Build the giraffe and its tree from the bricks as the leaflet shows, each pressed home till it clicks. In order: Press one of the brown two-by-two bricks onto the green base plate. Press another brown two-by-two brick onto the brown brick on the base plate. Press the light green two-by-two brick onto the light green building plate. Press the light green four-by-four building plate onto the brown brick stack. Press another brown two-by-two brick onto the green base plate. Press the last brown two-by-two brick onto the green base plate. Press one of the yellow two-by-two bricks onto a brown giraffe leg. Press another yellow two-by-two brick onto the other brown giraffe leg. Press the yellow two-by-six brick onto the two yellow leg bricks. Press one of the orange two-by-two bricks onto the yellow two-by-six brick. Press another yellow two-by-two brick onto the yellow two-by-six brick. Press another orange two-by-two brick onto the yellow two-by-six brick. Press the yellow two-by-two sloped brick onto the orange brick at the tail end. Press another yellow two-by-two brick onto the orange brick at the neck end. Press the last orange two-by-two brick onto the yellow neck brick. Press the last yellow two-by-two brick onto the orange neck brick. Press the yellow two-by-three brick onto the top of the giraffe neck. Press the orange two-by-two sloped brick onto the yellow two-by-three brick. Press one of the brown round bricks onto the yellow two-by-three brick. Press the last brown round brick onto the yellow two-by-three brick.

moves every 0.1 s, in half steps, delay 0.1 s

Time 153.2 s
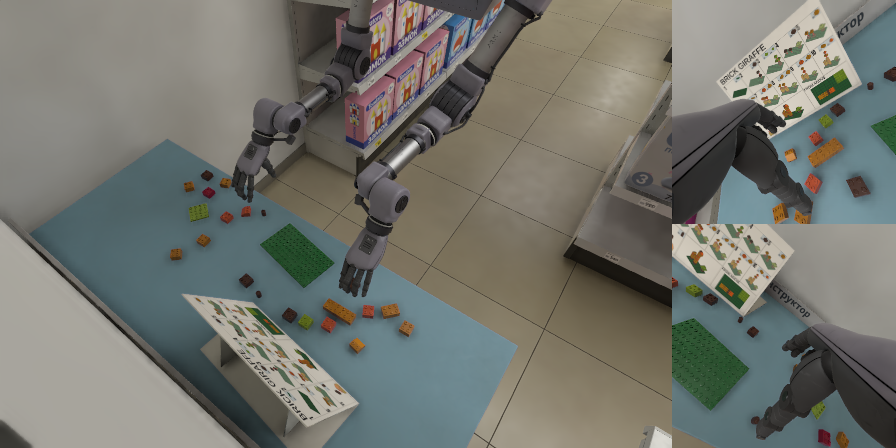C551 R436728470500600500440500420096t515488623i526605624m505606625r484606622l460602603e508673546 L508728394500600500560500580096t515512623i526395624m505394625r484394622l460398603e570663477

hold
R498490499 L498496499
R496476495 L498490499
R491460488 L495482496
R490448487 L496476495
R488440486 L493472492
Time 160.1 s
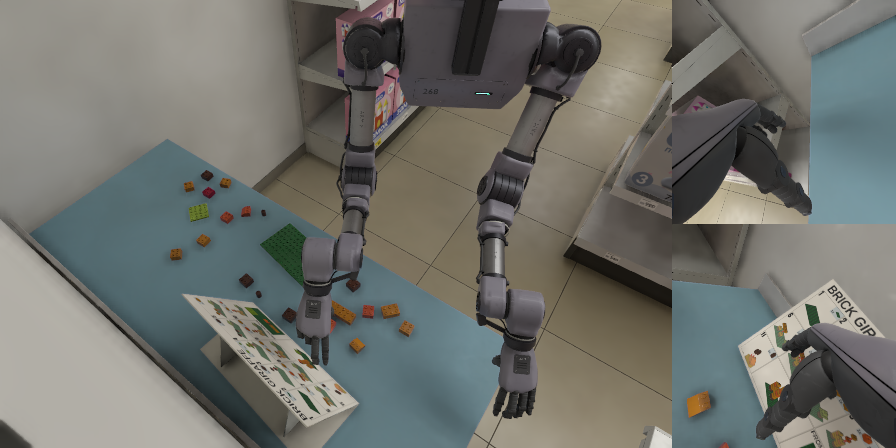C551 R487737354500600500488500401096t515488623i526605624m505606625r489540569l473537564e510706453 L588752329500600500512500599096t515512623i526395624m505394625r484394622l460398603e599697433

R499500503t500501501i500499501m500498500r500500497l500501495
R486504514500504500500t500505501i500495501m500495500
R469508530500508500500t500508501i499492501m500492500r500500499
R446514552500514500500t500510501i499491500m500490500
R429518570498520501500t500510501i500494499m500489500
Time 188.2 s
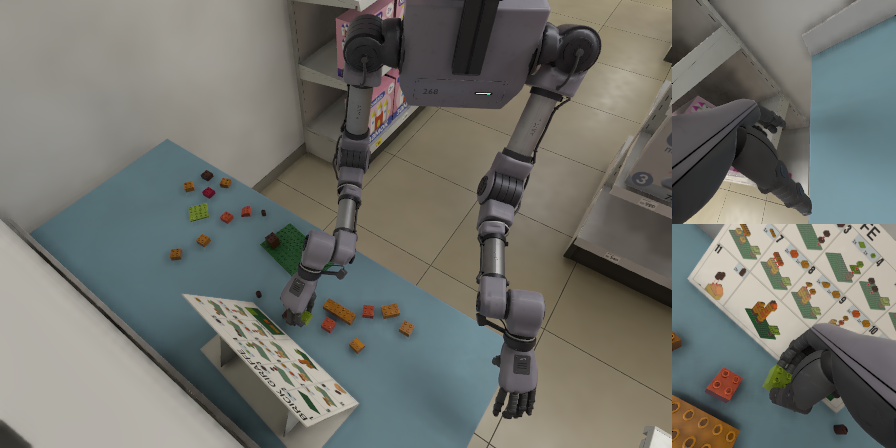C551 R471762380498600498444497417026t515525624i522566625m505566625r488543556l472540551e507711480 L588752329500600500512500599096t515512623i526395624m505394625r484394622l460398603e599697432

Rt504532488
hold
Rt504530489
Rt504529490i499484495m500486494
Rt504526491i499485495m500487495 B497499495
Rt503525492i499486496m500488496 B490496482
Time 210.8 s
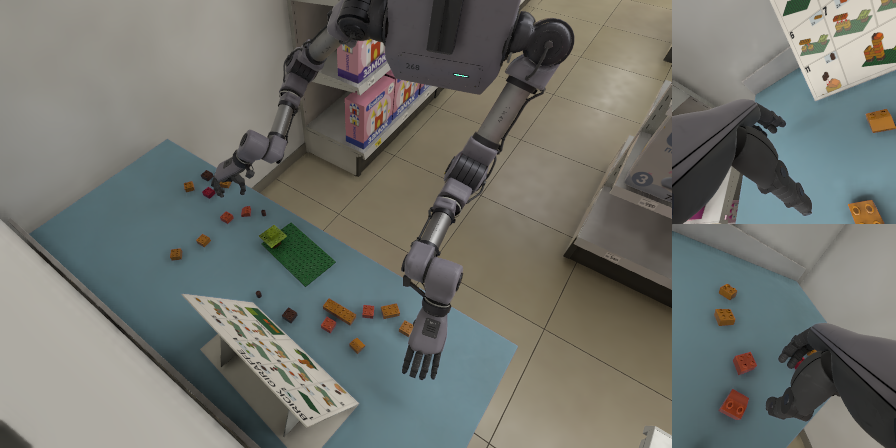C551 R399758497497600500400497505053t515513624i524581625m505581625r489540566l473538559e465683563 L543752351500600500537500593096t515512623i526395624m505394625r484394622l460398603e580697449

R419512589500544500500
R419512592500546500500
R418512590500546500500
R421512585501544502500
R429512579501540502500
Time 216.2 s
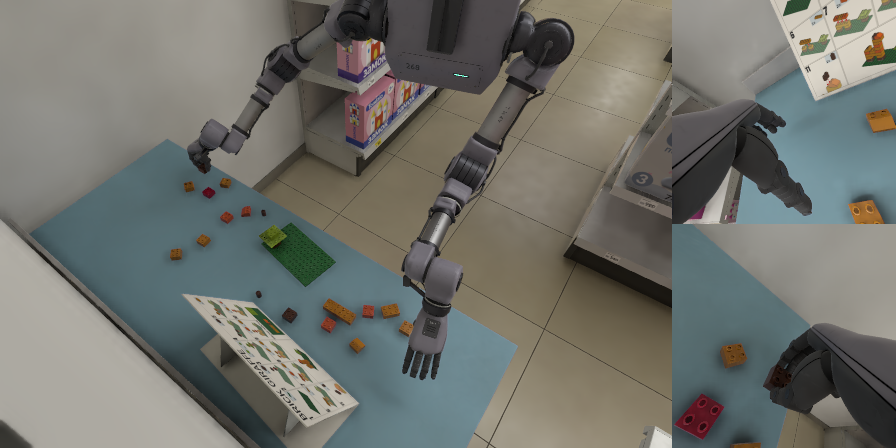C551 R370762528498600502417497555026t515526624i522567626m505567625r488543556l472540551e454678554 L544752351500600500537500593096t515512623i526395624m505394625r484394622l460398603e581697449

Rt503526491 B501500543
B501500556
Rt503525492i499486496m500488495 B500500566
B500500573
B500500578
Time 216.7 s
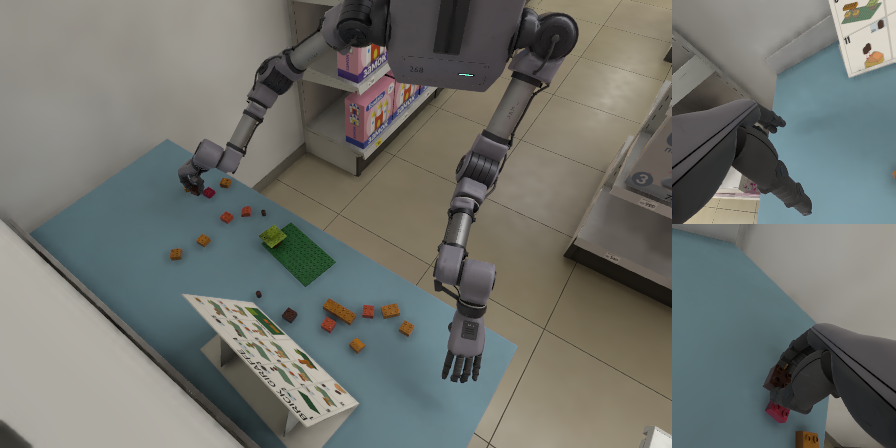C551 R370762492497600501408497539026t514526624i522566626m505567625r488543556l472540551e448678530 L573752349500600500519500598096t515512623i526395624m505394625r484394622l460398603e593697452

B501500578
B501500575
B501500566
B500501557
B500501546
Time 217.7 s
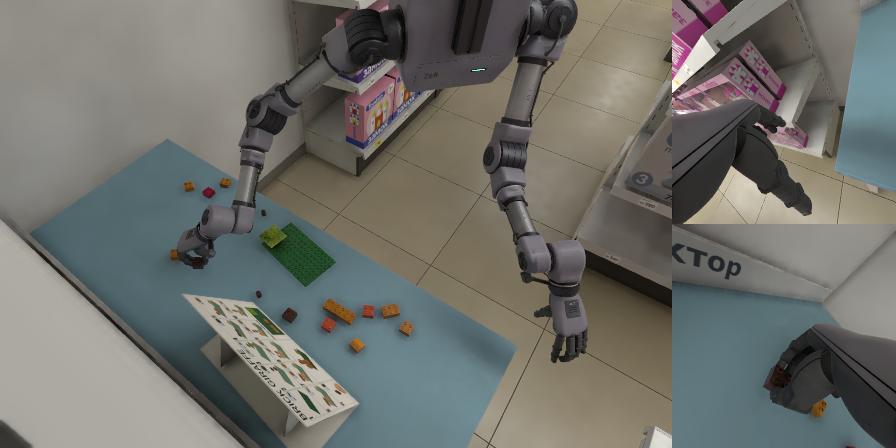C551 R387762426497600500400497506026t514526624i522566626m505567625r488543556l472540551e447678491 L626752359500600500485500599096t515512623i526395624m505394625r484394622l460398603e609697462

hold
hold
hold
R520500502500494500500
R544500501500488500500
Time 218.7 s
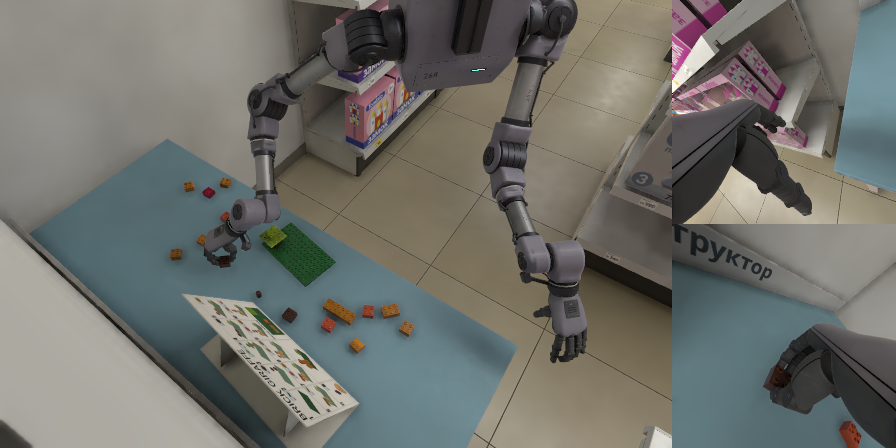C551 R413763427496600499402496482026t514526624i522566626m505567625r488543556l472540551e448677505 L626752359500600500485500599096t515512623i526395624m505394625r484394622l460398603e609697462

R626504505500468498500
R626504505500468498500
R629504504500468498500
R625504503500468500500
R625504503500466500500
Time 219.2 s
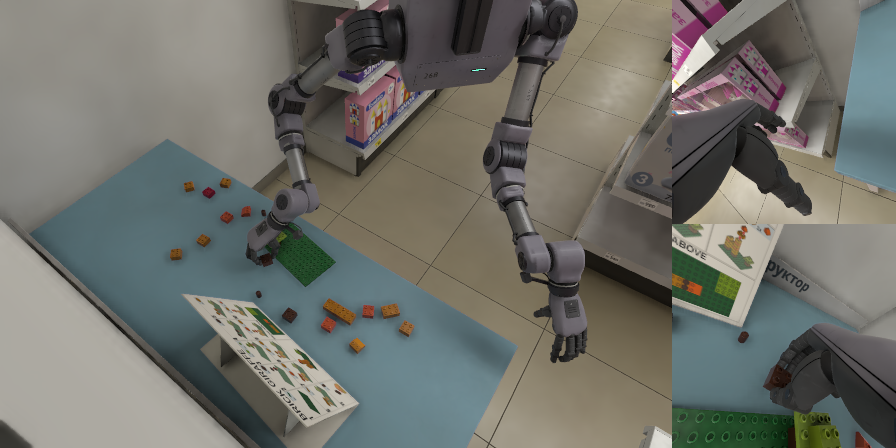C551 R445764429497600499411496456026t514526624i522566626m505567625r488543556l472540551e463688518 L626752359500600500485500599096t515512623i526395624m505394625r484394622l460398603e609697462

R625504503500466498500
R619504504500470498500
R603504504500474498500
R585506504500478500500
R555512503500484500500
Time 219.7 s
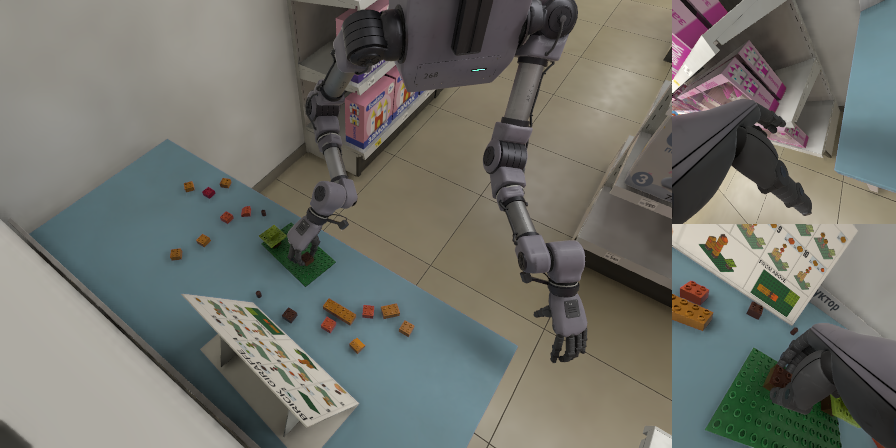C551 R474765429497600498425496434026t514526624i522566626m505567625r488543556l472540551e489698527 L626752359500600500485500599096t515512623i526395624m505394625r484394622l460398603e609697462

R530518500500492498500
R512514501500496498500
hold
hold
hold
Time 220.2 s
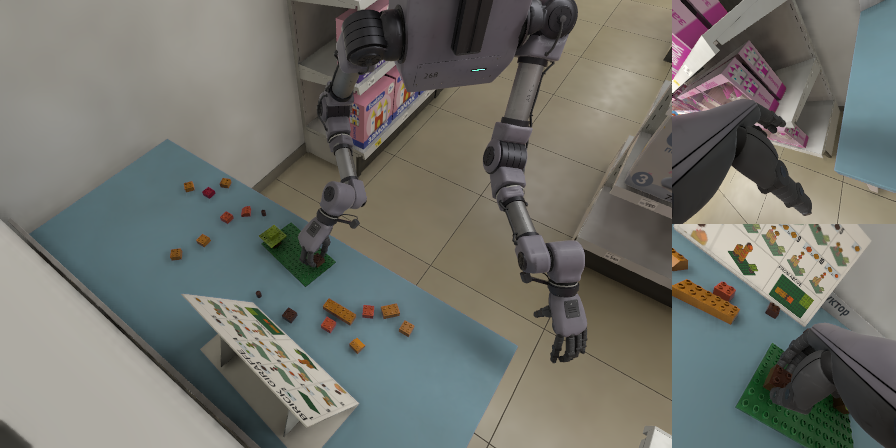C551 R478767430498600498427497431026t514526624i522566626m505567625r488543556l472540551e493700527 L626752359500600500485500599096t515512623i526395624m505394625r484394622l460398603e609697462

hold
hold
hold
R498500500
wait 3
R500504500
R500508500
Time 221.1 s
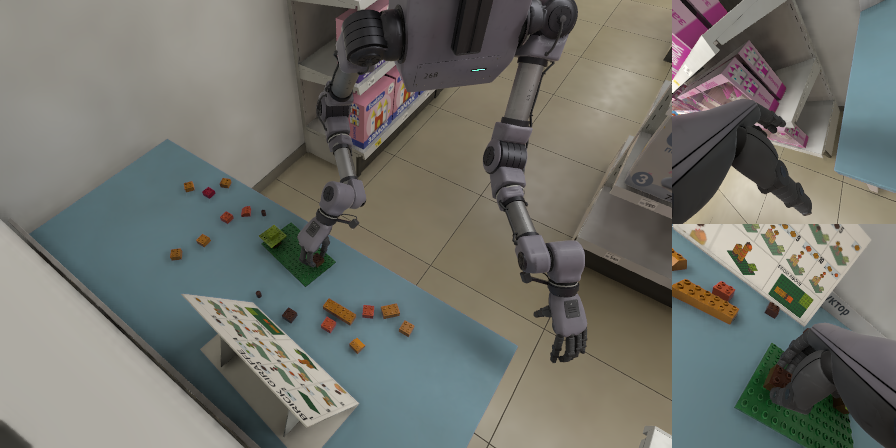C551 R477767430498600498427497431026t514526624i522566626m505567625r488543556l472540551e493699527 L626752359500600500485500599096t515512623i526395624m505394625r484394622l460398603e609697462

R500508500
hold
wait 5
R502502500
R502504500500498498500
R502508500
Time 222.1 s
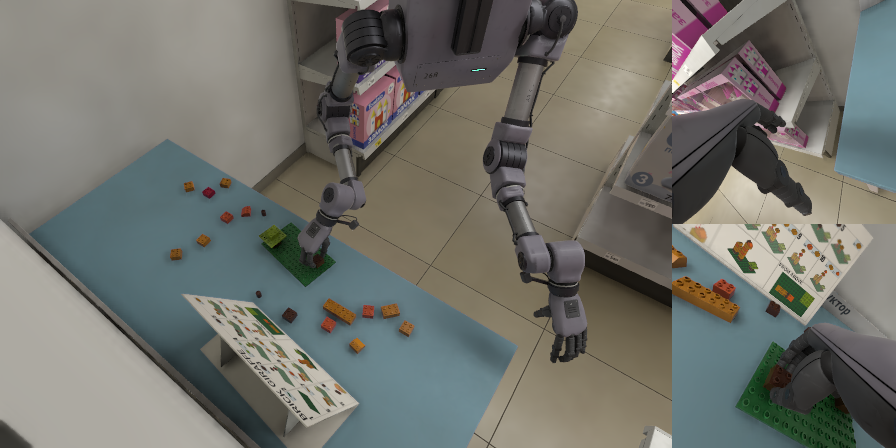C551 R478769430498600498427497431026t514526624i522566626m505567625r488543556l472540551e493700527 L626752359500600500485500599096t515512623i526395624m505394625r484394622l460398603e609697462

R500508500
R500508500
R500506500
R500508500
R500508502
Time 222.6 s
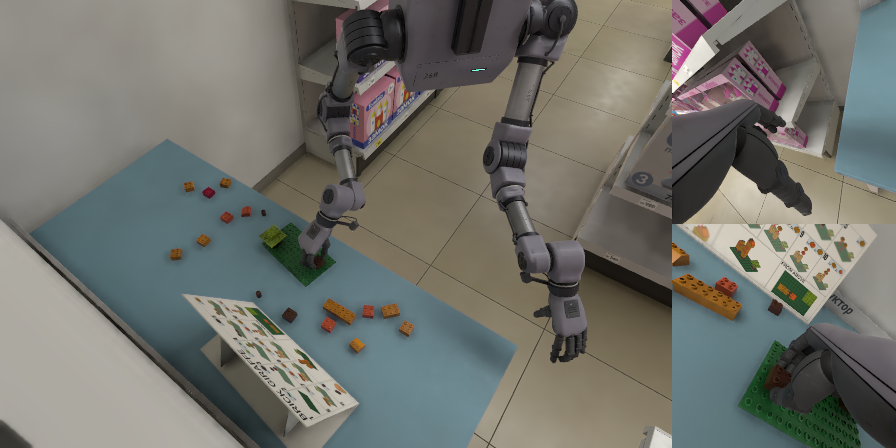C551 R478770430499600498428497431026t515526624i522566626m505566625r488543556l472540551e493700527 L626752359500600500485500599096t515512623i526395624m505394625r484394622l460398603e609697462

R500508502
Rt504527491i499486495m500488495
hold
Rt504529490i499485495m500487495
Rt504531489i499484495m500486495
R502512502t504533487i499483494m500485494
R502516502
R502518504
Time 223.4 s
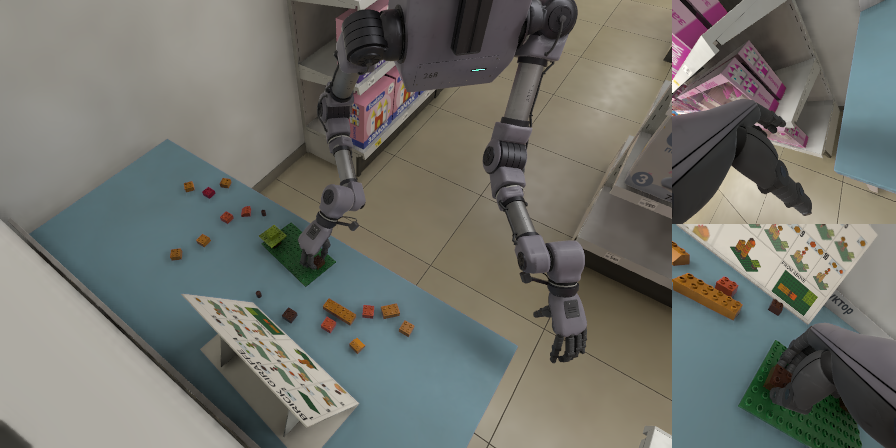C551 R478771430498600498428497431026t515526624i522566625m505566625r488543556l472540551e494700527 L626752359500600500485500599096t515512623i526395624m505394625r484394622l460398603e609697462

R502518504
R502516504i499482494
Rt504534487m500484493
Rt504534486i498481494
hold
Rt503527491i499486496m500487495
R500506502t501509498i500495499m500496499
R500498502t500499500i500501500m500501500
R500498500
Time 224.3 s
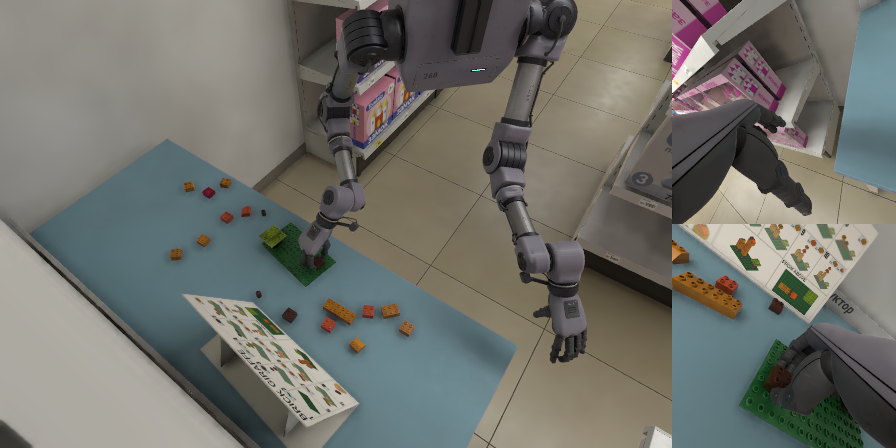C551 R478771430499600498428498431028t514524624i522567625m505567625r488543556l472540551e493700527 L626752359500600500485500599096t515512623i526395624m505394625r484394622l460398603e609698462

Ri500501500
Rt500500499m500501500
R500496500t500498500i500503500m500503500
R500482500t500494500i501507500m500507500r500499503l500499502
R500466500500502500500t501491501i501509500m500510500r500499505l500499504
R497460494500504500500t501491501i501510500m500510501r500499505l500499504
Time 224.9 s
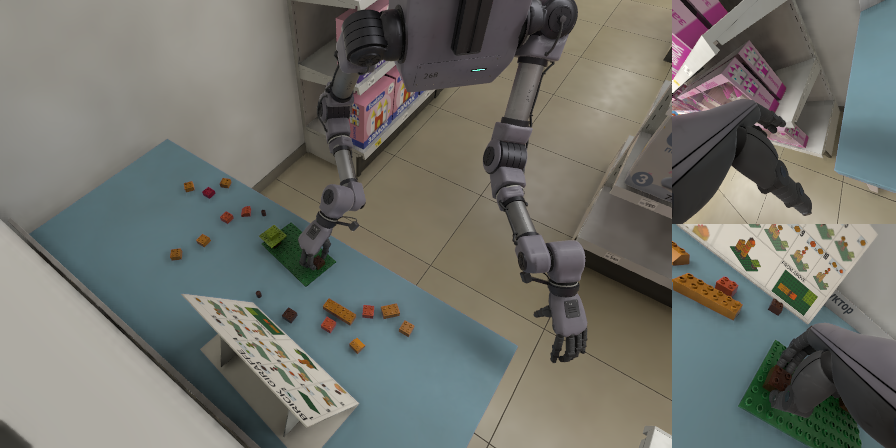C551 R478768430499600498428497431038t514520624i523573625m505573625r488542557l472540552e493699527 L626752359500600500485500599096t515512623i526395624m505394625r484394622l460398603e609697462

R495466489500510500500r500499505l500499505
R491480477500520500500t500498500m500503500r500499505l500499504
R486492467500528500500r500499504l500499504
R480498454500540500500r500499503
R475500443500550502500
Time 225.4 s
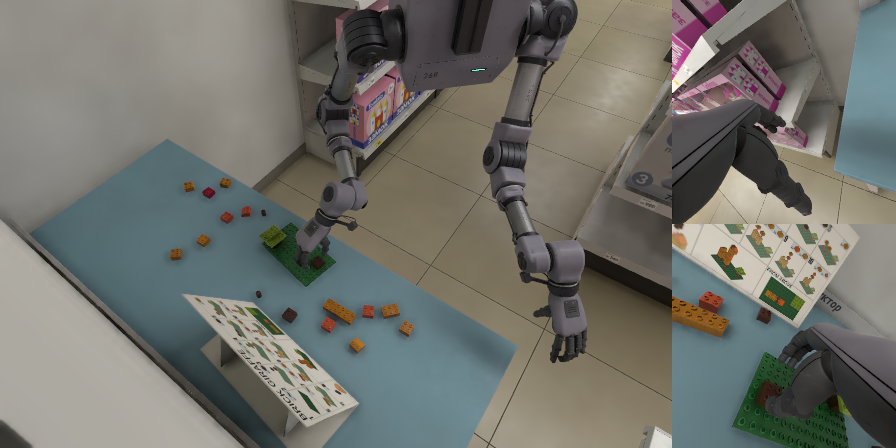C551 R475763425499600498418498443053t515513624i524581625m505581625r489541565l473538559e493703519 L626752359500600500485500599096t515512623i526395624m505394625r484394622l460398603e609697462

R474500435500556502500
R474500433502558500500
R472500435502556500500
R470498435500558502500
R470500433500558502500
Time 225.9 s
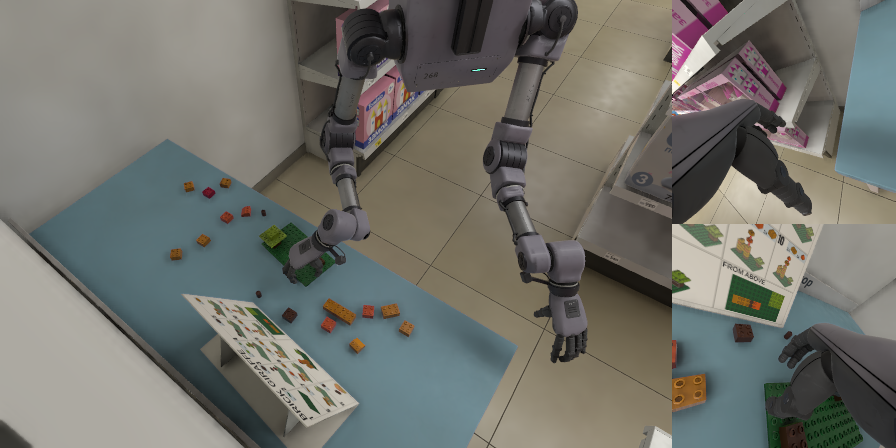C551 R468763409498600499401498489053t515513624i524581625m505581625r489540566l473538559e496709491 L626752359500600500485500599096t515512623i526395624m505394625r484394622l460398603e609697462

R472500433502558500500
R472500433502558500500
R472498435500556502500
R475498445500548502500
R480498454500542500500
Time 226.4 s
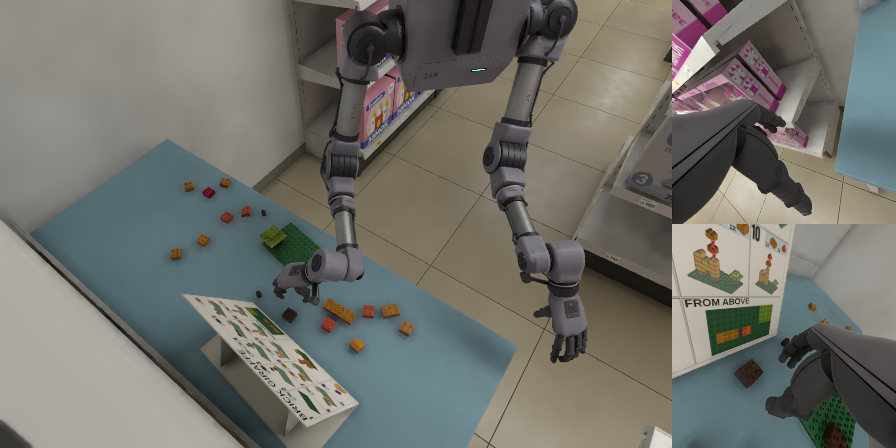C551 R461763392497600501408497539053t515513624i524581625m505581625r489540566l473538559e498704459 L626752359500600500485500599096t515512623i526395624m505394625r484394622l460398603e609697462

R486506469500528500500
R492510481500518500500
R497510492
R500504498500502500500
hold
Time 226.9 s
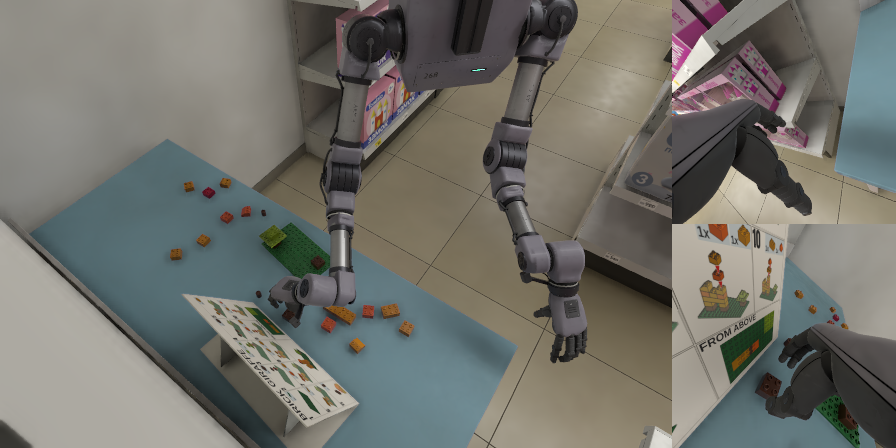C551 R458764386498600501417497556053t515513624i524581625m505581625r489540566l473538559e499699449 L626752359500600500485500599096t515512623i526395624m505394625r484394622l460398603e609697462

hold
R500500500
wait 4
R500516502t500504500i500497500m500497500
R500532504500502500500t500507500i499493500m500493500
R500542504t500510500i499490500m500490500
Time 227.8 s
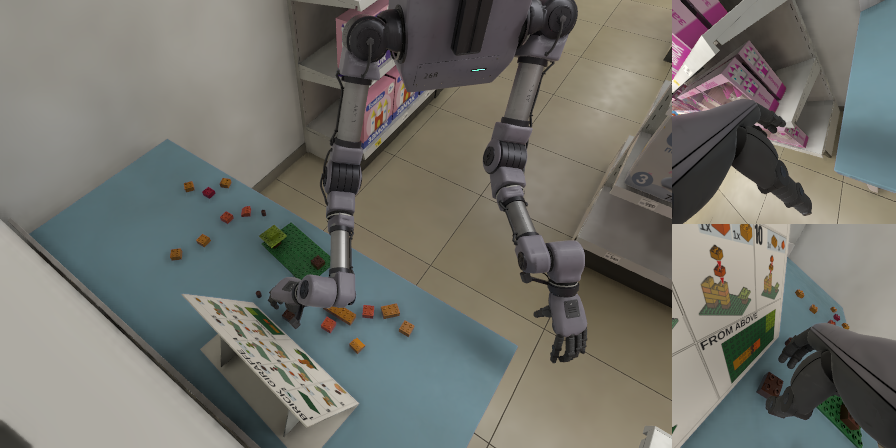C551 R458767386498600502417497556047t515516624i523578625m505578625r489540566l473538559e499699448 L626752359500600500485500599096t515512623i526395624m505394625r484394622l460398603e609697462

R502536500t500511500i499489500m500489500
R500522500t500510500i499489500m500489500
Rt500505500i499495500m500495500
Rt501505499i500496499m500497499
Rt503523492i499490496m500491495r500500498l500500498
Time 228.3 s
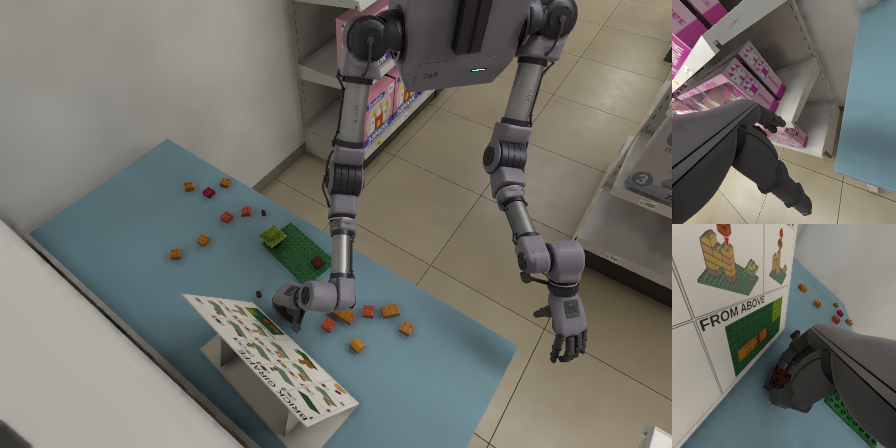C551 R458772386498600501418497557029t515524625i522567626m505567625r489540566l473538559e501698446 L626752359500600500485500599096t515512623i526395624m505394625r484394622l460398603e609697462

Rt504538484i499482493m500484492r500500497
R500502500t505541481i498479492m500481491l500500497
Rt505541481i498477492m500480492r500500497
Rr500500497l500500498
Ri498478492l500500498
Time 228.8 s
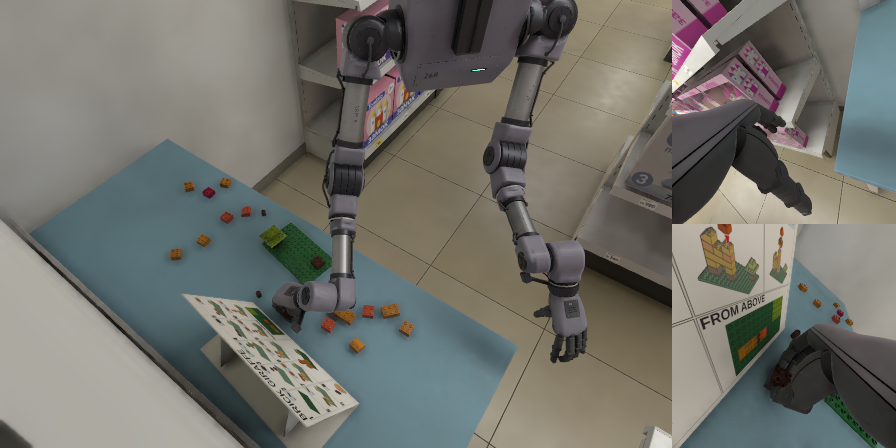C551 R459772386498600502418497557025t515527624i522567625m505567625r489540562l473538556e501698446 L626752359500600500485500599096t515512623i526395624m505394625r484394622l460398603e609697462

Rt505537483i498479493m500481492r500500497l500500498
Rt505534486i498481494m500483493l500500498
Rt504532488i499482495m500484494r500501497l500501498
Rt504530489i499483495m500485495l500501498
Rt504529490i499484495m500486495r500501498l500501498
R500498500t503526491i499485495m500487495r500501498
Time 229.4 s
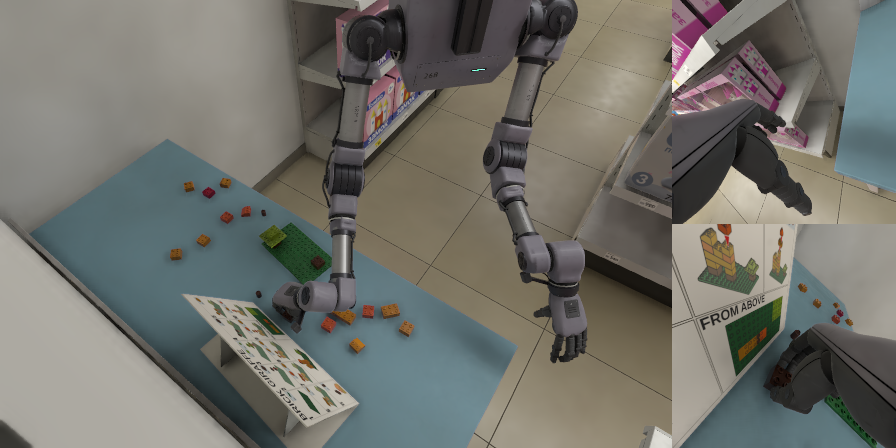C551 R458772386498600502418497557026t515526624i522567625m505567625r488541557l473539552e501698446 L626752359500600500485500599096t515512623i526395624m505394625r484394622l460398603e609697462

R500482500t503525491r500501499l500501499
R500466500t503525492i499487496m500488496r500502499l500501499
R501458506500496500500m500488495
R502462514500490500500t504528490i499485496m500487495
R503476528502482500500t504529490m500486495
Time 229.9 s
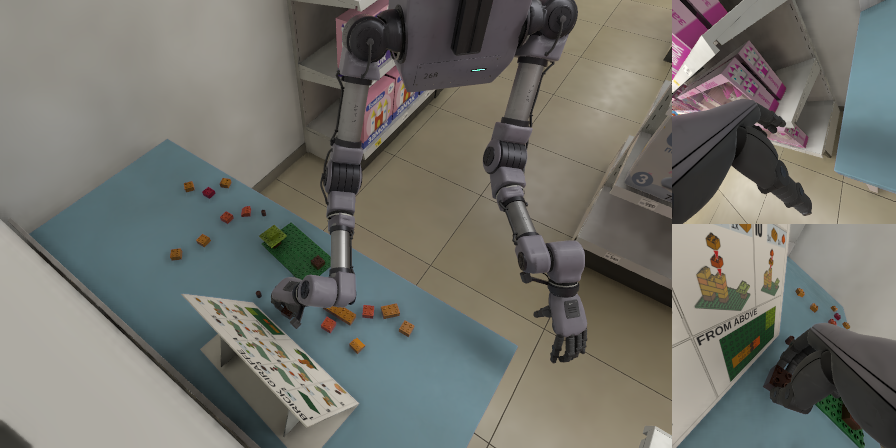C551 R459764387498600501416497554026t515526624i522567625m505567625r488543556l472540551e498701452 L626752359500600500485500599096t515512623i526395624m505394625r484394622l460398603e609697462

R507490541502472500500t504529489i499485495
R509496559500460500500t504530489i499484494m500486494
R511496573500450500500t504529489
R512494581500444500500
R512494583502440500500t504531488i499484495m500486494
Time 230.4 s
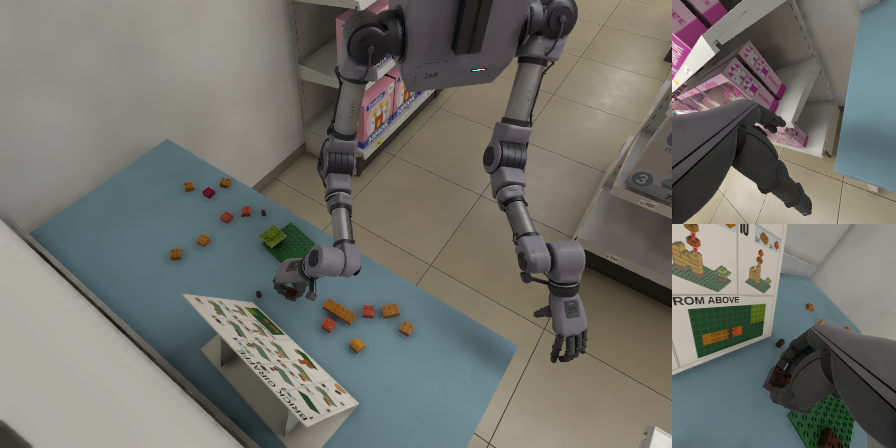C551 R461762403497600501402497520026t515526624i522567625m505567625r488543556l472540551e494708479 L626752359500600500485500599096t515512623i526395624m505394625r484394622l460398603e609697462

R512494585502440500500t504533487i499483495m500485494
R512494581500442500500t505534487
R512494583500442500500
R512494583500442500500t504532488
R512494581500442498500
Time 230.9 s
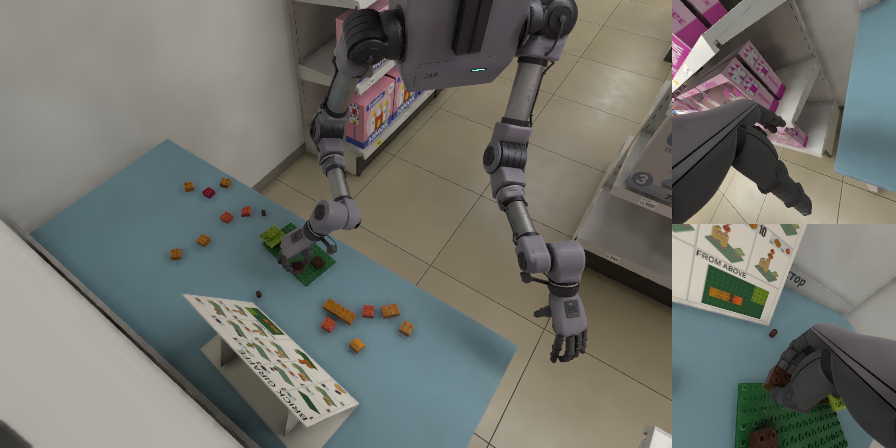C551 R464761424496600500405496468026t515526624i522567625m505567625r488543556l472540551e486703514 L626752359500600500485500599096t515512623i526395624m505394625r484394622l460398603e609697462

R511494577500446498500t504530489i499484495m500486495
R510496567500454500500
R509500557500460500500t504529490i499485495m500487495
R507514537500474498500t504528490
R503526522500484498500
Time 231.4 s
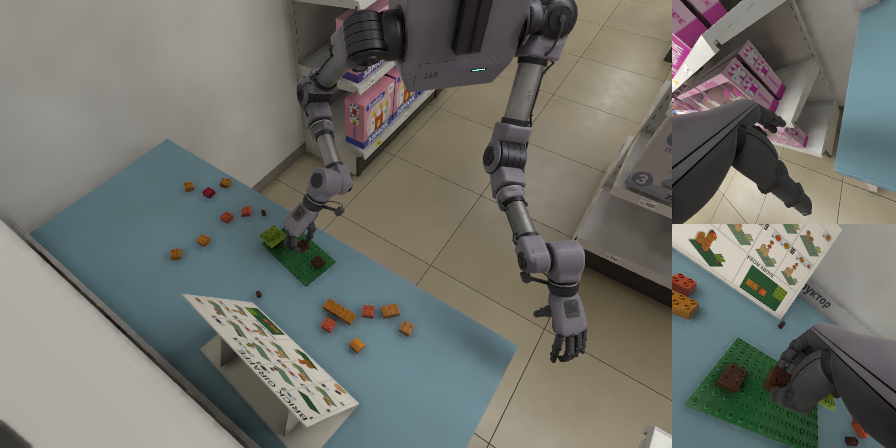C551 R467760440497600499425497434026t515526624i522567625m505567625r488543556l472540551e477688534 L626752359500600500485500599096t515512623i526395624m505394625r484394622l460398603e609697462

R501540510500492500500
R502542504
R502528500
R500510500
hold
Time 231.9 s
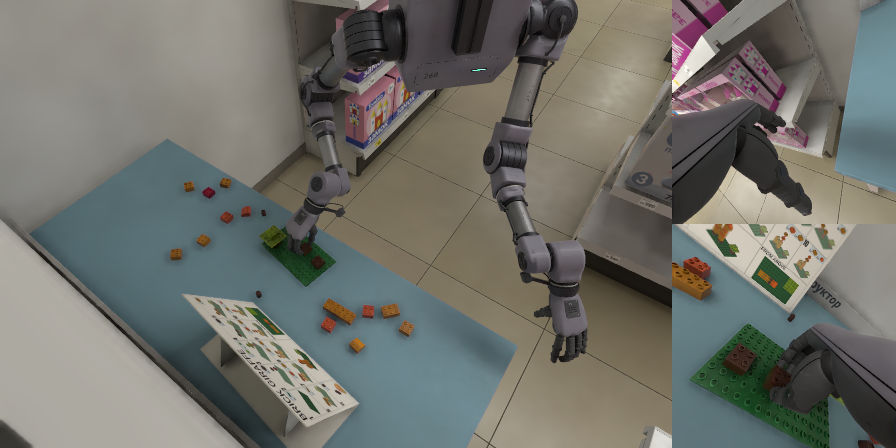C551 R467768441497600499427497432026t515526624i522567625m505567625r488543556l472540551e480690535 L626752359500600500485500599096t515512623i526395624m505394625r484394622l460398603e609697462

hold
hold
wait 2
R498502498500498498500
R498504498500494496500
hold
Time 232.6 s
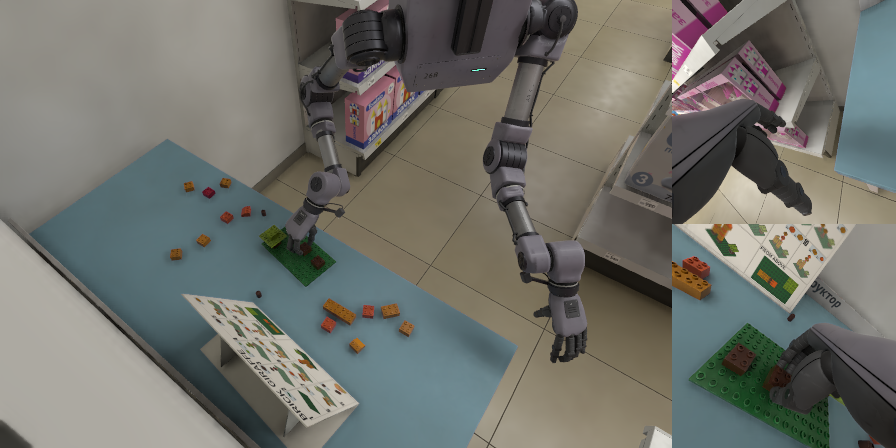C551 R467768441498600499428497431026t515526624i522567625m505567625r488543556l472540551e479689535 L626752359500600500485500599096t515512623i526395624m505394625r484394622l460398603e609697462

R498504500
R500506500
R500506500
R500506500
R500508500
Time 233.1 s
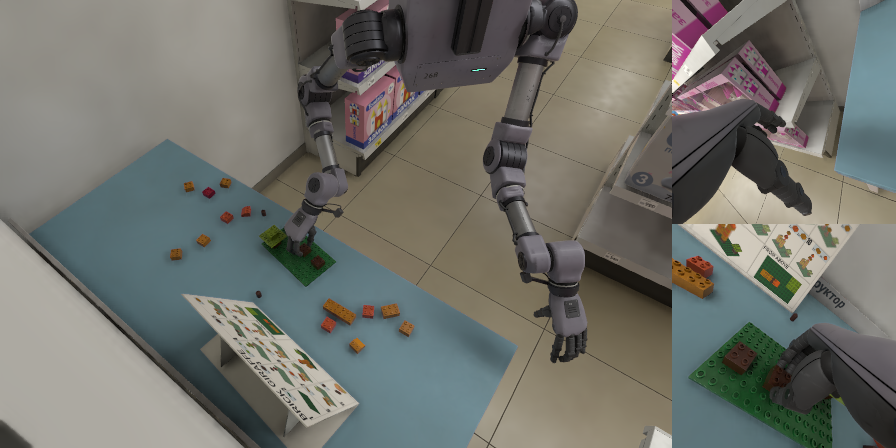C551 R467769441498600499429498430026t515526624i522567625m505567625r488543556l472540551e478689534 L626752359500600500485500599096t515512623i526395624m505394625r484394622l460398603e609697462

R502510502
R502512502t503529489
Rt503530489i499484495m500486494
Rt504531488
Rt504534487i499482495m500485494
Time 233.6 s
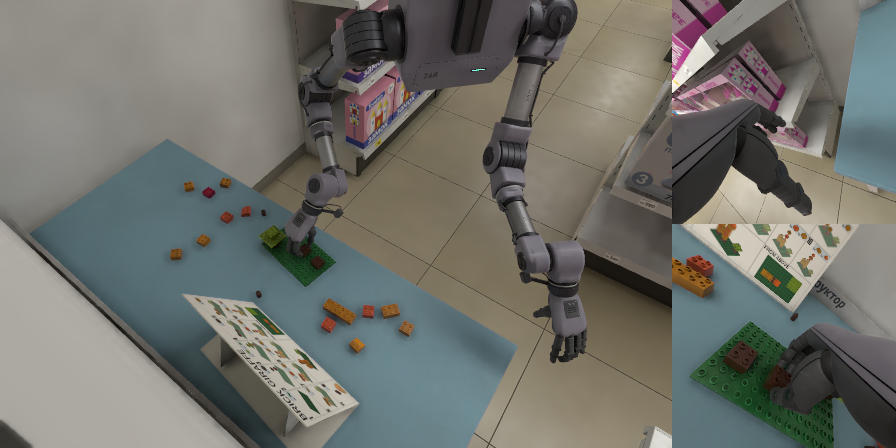C551 R467770441498600498429498430026t515526624i522566625m505566624r488543556l472540551e479690534 L625752359500600500485500599096t515512623i526395624m505394625r484394622l460398603e609697462

Rt504535486i499482494m500484494
hold
R500512504t504534487
R502516504t504533487i499483494m500485494
R502520504
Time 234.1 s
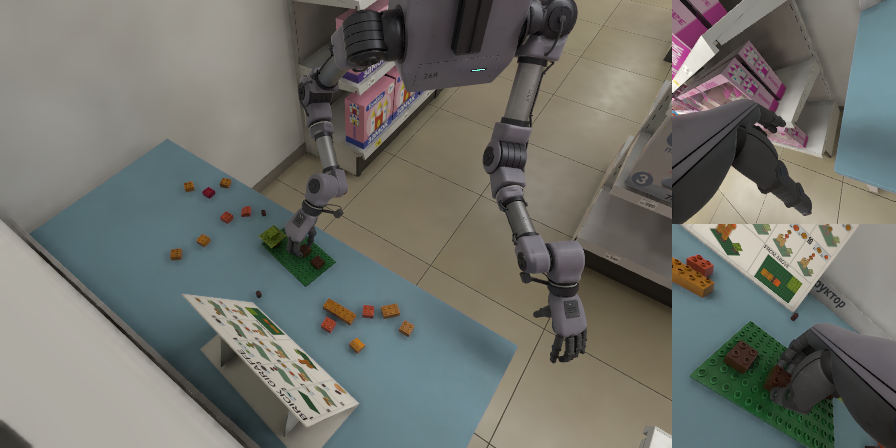C551 R467770441498600498429498430026t514526624i522566625m505566625r488543556l472540551e479690534 L626752359500600500485500599096t515512623i526395624m505394625r484394622l460398603e609697462

R502520504t504532488i499484495m500486494
hold
hold
R502508504t503526491i499487496m500489496
R500498502t501509498i500495499m500496499
R500498502t500499500i500499500m500499500
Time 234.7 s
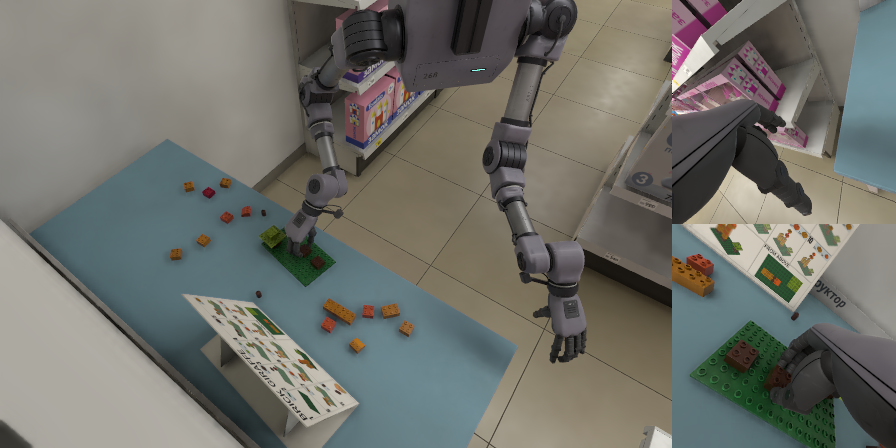C551 R467770441498600499429498430026t514526624i522567625m505567625r488543556l472540551e479690534 L626752359500600500485500599096t515512623i526395624m505394625r484394622l460398603e609698462

Ri500500499m500500499
Rt500499500i500501500
R500498500i500501500m500501500
R500482498t500498499i500503500m500503500
R500466498t500494500i501506500m500507501r500499503l500499502
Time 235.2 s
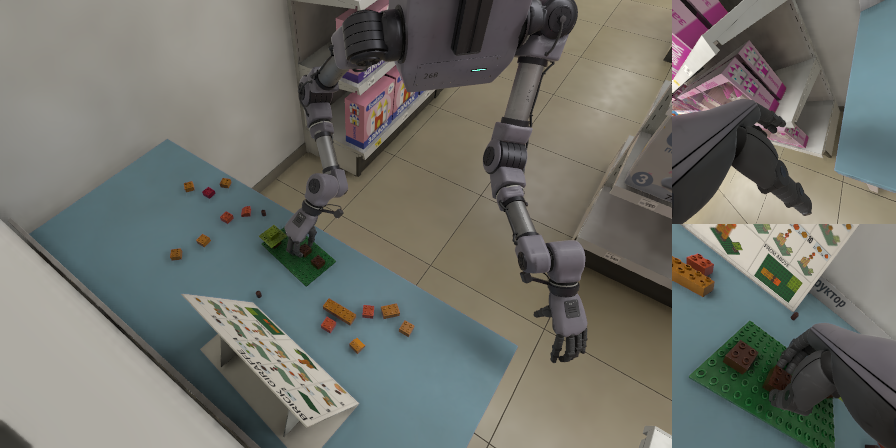C551 R467769441498600499429498430031t514523624i522569625m505569624r488543556l472540551e478689534 L626752359500600500485500599096t515512623i526395624m505394625r484394622l460398603e609697462

R505460493500496500500t500490500i501510500m500510500r500497506l501498505
R513468488500490500500i501510501m500511501r500497506l501498506
R529480474500482500500t501495500m500506500r500498506l500499505
R544492462500472500500i500503500r500499505l500500504
R562500446500460500500
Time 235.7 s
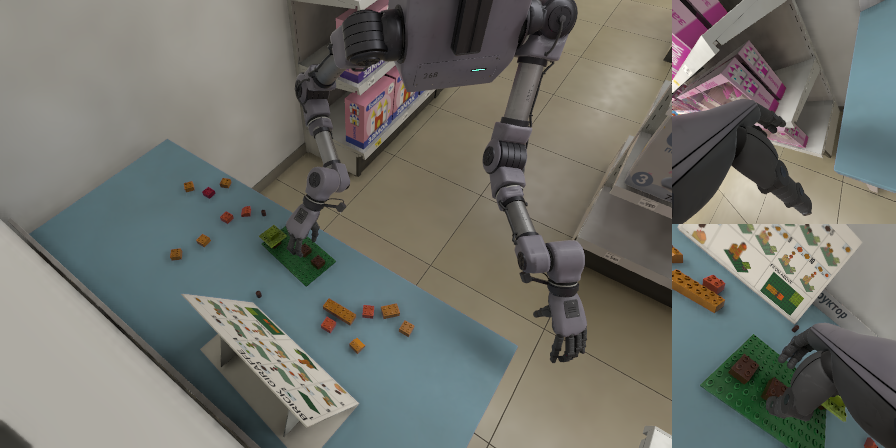C551 R472762437498600499438498422053t515513624i524581626m505580625r489540564l473538558e479689534 L626752359500600500485500599096t515512623i526395624m505394625r484394622l460398603e609697462

R575502435500448500500r500500502
R582502426500444500500
R585502423500442498500
R584500425500442498500
R586500425500440500500
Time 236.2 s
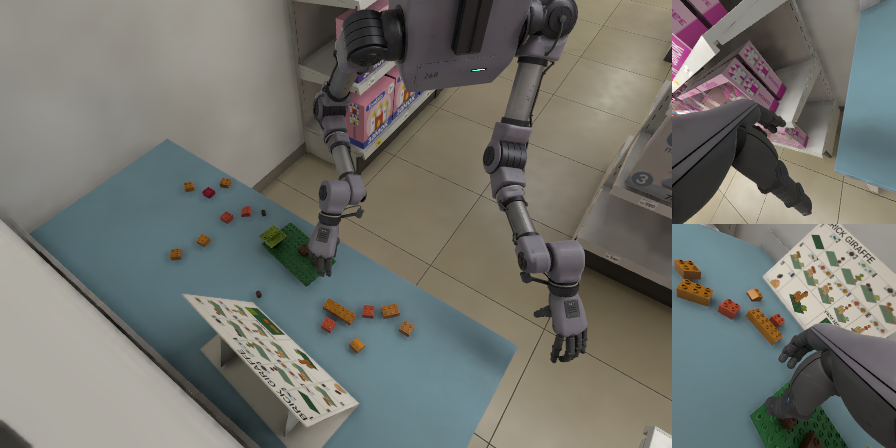C551 R493763418499600498482498402053t515513624i524581625m505580625r489540566l473538559e493701523 L626752359500600500485500599096t515512623i526395624m505394625r484394622l460398603e609697462

R584502425500442500500
R585502423500440498500
R584500425500442498500
R584500425500440498500
R585500423500440498500
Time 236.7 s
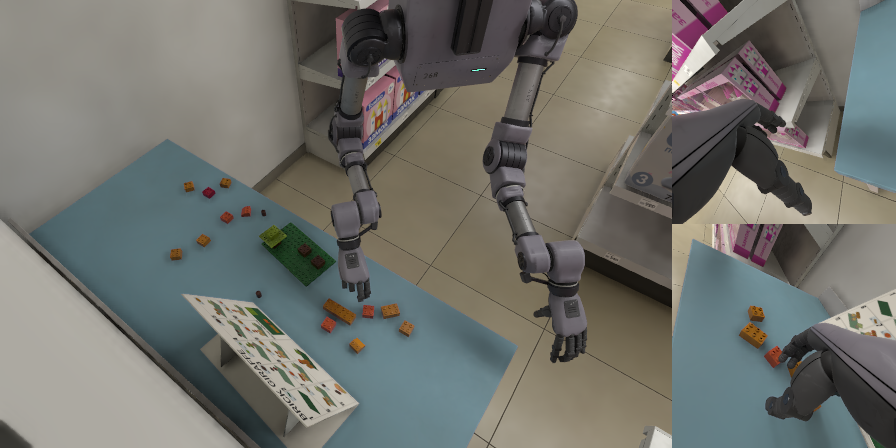C551 R514763399501600498532498405053t515513624i524581625m505580625r489540566l473538559e504709503 L626752359500600500485500599096t515512623i526395624m505394625r484394622l460398603e609697462

R585500423500442500500
R584502425500444500500
R582502430500444498500
R571500437500450498500
R558500447498458500500
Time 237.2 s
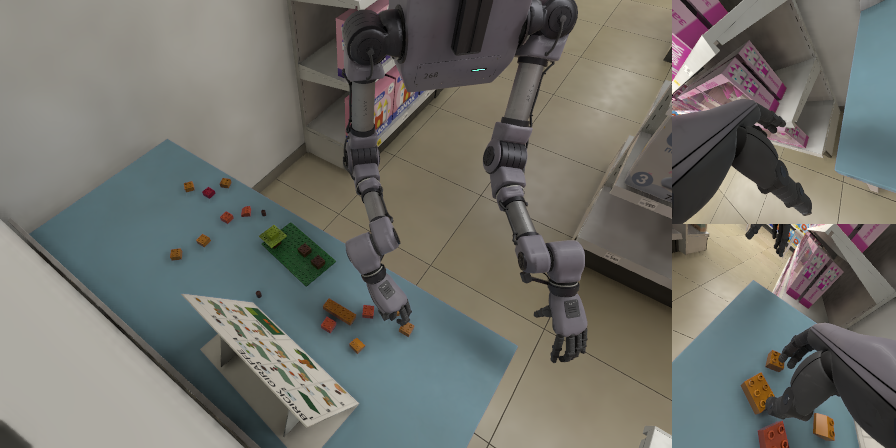C551 R535763381502600499573497432053t515513624i524581625m505580625r489540566l473538559e515710476 L626752359500600500485500599096t515512623i526395624m505394625r484394622l460398603e609697462

R542506463498470500500
R526512479500482500500
R511510491
hold
hold
